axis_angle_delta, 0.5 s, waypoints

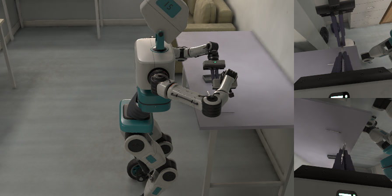R 420 -44 181, 0 63 -77, -100 0 0, 10. L 420 16 181, 0 -71 -70, -100 0 0, 8. Base. Camera -108 -1728 1244, 5 84 -54, 100 -6 0

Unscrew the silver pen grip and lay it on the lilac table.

right position: -0.1 0.0 -0.1; rotation: 1.00 0.01 0.08 2.0; gripper: 3.0
left position: 0.0 0.0 0.0; rotation: -0.19 -0.41 -0.89 0.1; gripper: 0.0
base: 0.0 0.0 0.0
